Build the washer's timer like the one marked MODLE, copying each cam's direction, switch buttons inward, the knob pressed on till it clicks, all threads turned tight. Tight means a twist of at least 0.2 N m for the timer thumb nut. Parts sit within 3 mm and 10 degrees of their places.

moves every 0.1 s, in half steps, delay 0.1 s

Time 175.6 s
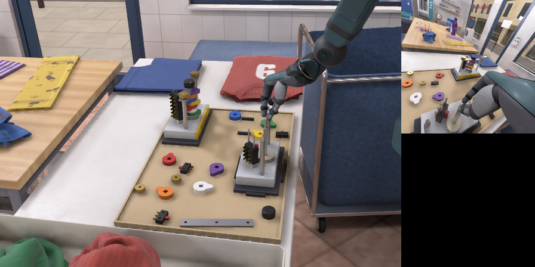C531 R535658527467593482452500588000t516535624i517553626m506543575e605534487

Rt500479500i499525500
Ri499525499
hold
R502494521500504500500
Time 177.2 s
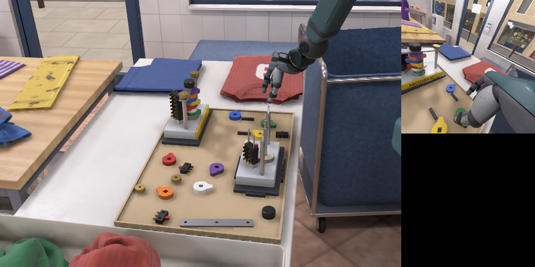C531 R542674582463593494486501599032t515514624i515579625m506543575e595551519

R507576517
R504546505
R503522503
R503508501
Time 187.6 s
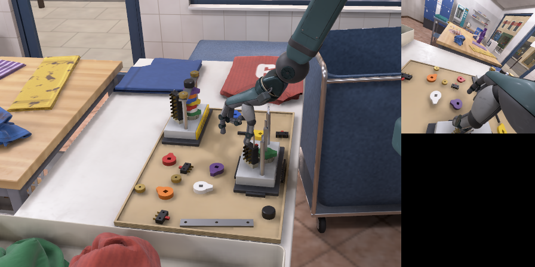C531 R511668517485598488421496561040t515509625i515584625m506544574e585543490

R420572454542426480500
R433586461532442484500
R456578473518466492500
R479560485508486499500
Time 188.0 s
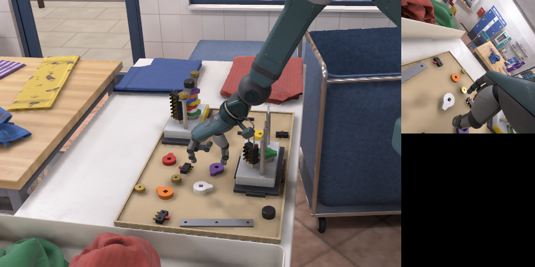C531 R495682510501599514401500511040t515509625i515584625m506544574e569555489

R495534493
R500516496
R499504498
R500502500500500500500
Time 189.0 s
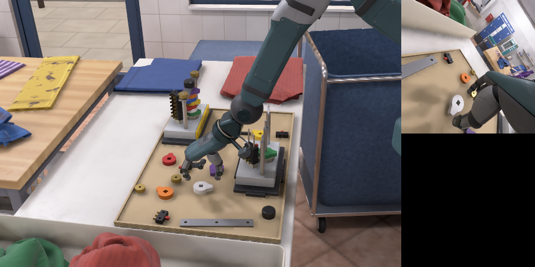C531 R492691508501598518400500504040t515509625i515584625m506544574e563562490

R497536499
R500528500
R500518500
R500508500
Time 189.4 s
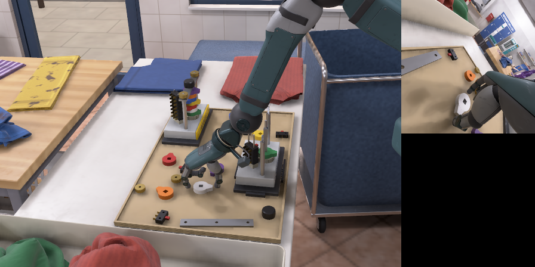C531 R492698508501598517400500504040t515509625i515584625m506544574e559567490

hold
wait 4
Rt500504500i500495500
hold
hold
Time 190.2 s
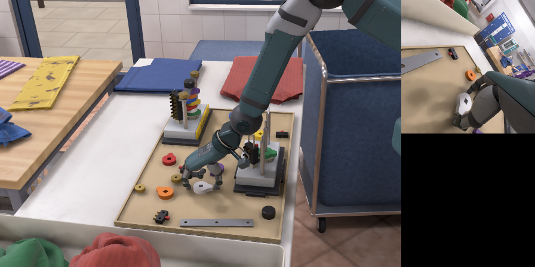C531 R492698508501598517400500504038t515510625i515582625m506544574e559567491

Rt500503500i500495500
Rt500503500i500495500
Rt500503500i500495500
Rt501504500i501494500
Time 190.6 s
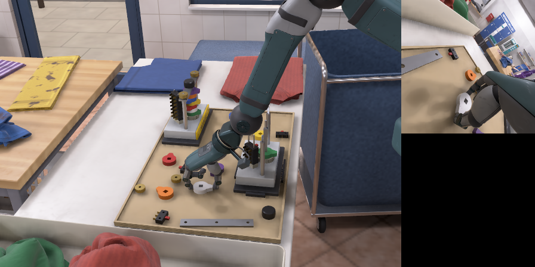C531 R492698508501598517400500504032t515513625i514577626m506544574e559567491

Rt501503500i501496500m500500499
Rm500500497
Rt500505499i501495499
Rm500500497
Rm500500497
R501500502492512501500
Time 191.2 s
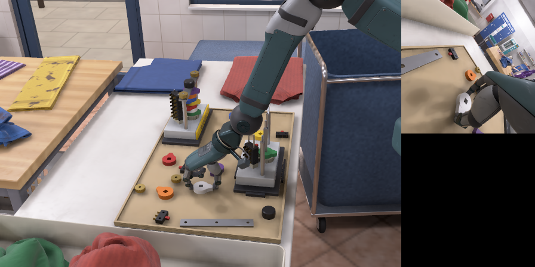C531 R492698508501598517400500504031t515514624i515576625m507544571e559567491

R500500504476534504500
R501500508462554507500
R502500510457564512500
R506502508459562515500
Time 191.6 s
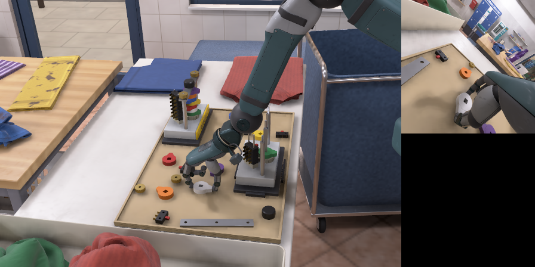C531 R492698508499600498405499531031t515514624i515576625m507544569e559568492

R507502506465554519500
R504502505475540517500
R503502503487522510500
R501502502494508502500
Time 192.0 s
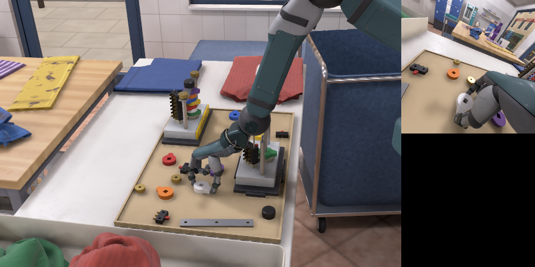C531 R492698508483596478421500562031t514514624i515576625m507544569e559568494

R500502500498502501500
hold
Rt502504500m500500499
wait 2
Rt501502500i500497500
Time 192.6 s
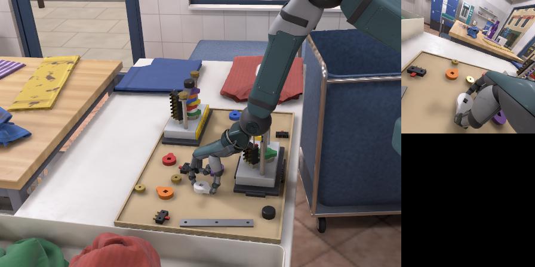C531 R492698508482596477423500563031t514514624i515576625m507544568e559568494

Rt499500500i500499500m500500501
Rt500498500i500502500
Rt500495500i500504500
Rt500493500i500507500m500500501
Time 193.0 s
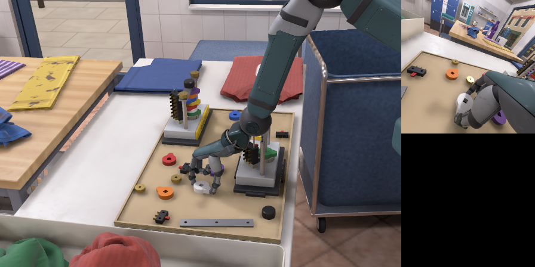C531 R492698508482596477423500563032t514514624i515577625m507544569e559568494

Ri500508500m500500503
Rt501494500i500507500m500500504
Rt501495500i500505500
Ri500501500m500500502
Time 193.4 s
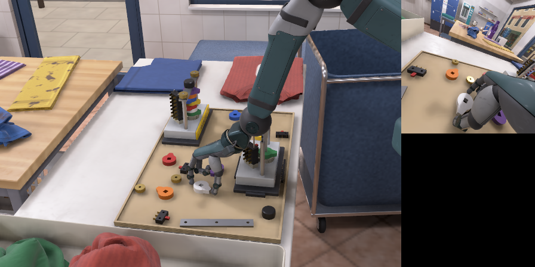C531 R492698508482596477423500563040t515509624i515585625m507544572e559568494

R500500500i500499500
R500492500505492496500t500500501i500501500m500500501
R497478499513480490500t500506500i500496500m500500499
R494472496526460485500t500507500m500500497
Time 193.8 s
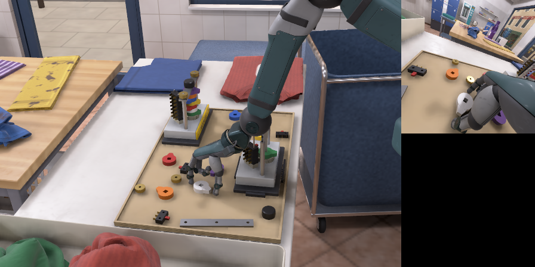C531 R492698508483596478421500562045t516505624i515586625m507544574e559568494

R493480494540440481500
R492490492549428482500t499500500i500499500m500500502
R496498491553424486500i500502500
R500502489556422494500t500498500
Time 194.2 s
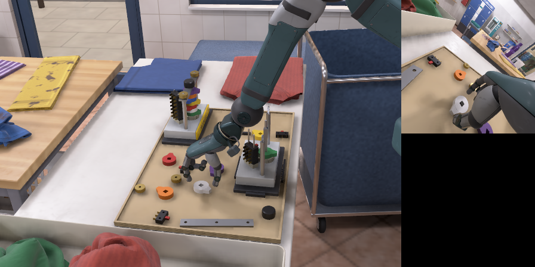C531 R491694509499600501404499527037t515511624i515582625m507544571e561564491

R502506490560426503500
R503516492552440506500
R502526495537460506500
R501524497522478506500
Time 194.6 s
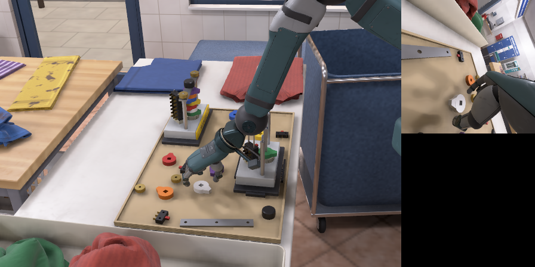C531 R491695508490591539403499476040t515509624i515584625m507544574e560566489

R501516497510490504500
hold
hold
hold
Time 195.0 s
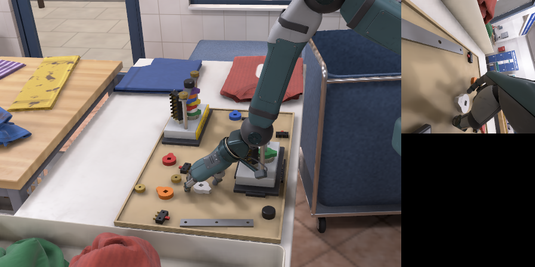C531 R491698508483587547406500466040t515509624i515584625m507544574e557569489

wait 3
Rt500505500i500495500
hold
Rt500505500i500495500
Rt500504500i500495500
Ri500495500
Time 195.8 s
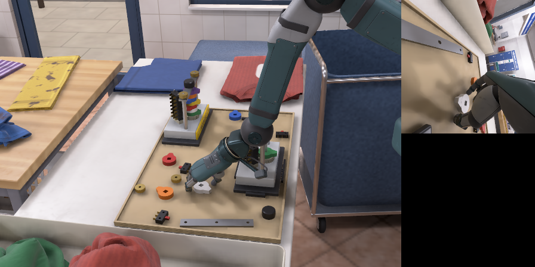C531 R491698508483587547406500466033t515513624i515580625m507544574e557569489

Rt500503500i500495500
Rt500504500i500495500
Rt500504500i500495500
Rt500504500i500495500
Rt500504500i500494500
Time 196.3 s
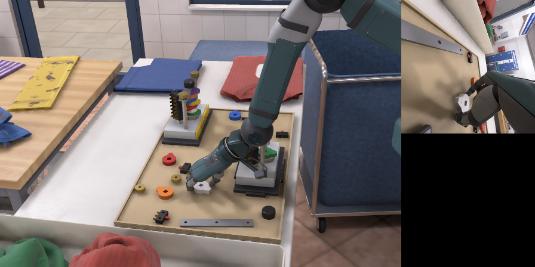C531 R491698508483587547406500466026t515517624i515574626m507544574e557569489

Rt500504500i500494500
Rt500504500i500497500
Ri501496499m500500499
Ri501495499m500500497
